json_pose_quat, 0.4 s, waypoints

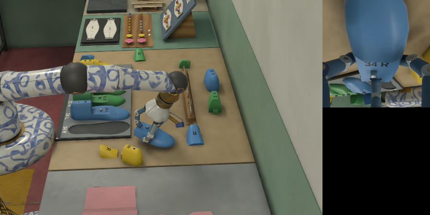R 555 32 45, -43 21 -88, -79 -57 24, 60, tips 0 -45 147, 36 26 146, -21 12 143. Base. Camera 585 -1359 1078, 2 83 -56, 100 -3 -2
{"arm": {"position": [0.555, 0.032, 0.045], "rotation": [0.009, 0.852, -0.464, -0.245], "gripper": 0.060, "thumb": [0.000, -0.045, 0.147], "index": [0.036, 0.026, 0.146], "middle": [-0.021, 0.012, 0.143]}, "base": [0.000, 0.000, 0.000]}

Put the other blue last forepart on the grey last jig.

{"arm": {"position": [0.474, 0.060, 0.072], "rotation": [0.039, 0.910, -0.334, -0.242], "gripper": 0.044, "thumb": [0.000, -0.028, 0.143], "index": [0.023, 0.004, 0.141], "middle": [-0.020, 0.012, 0.142]}}
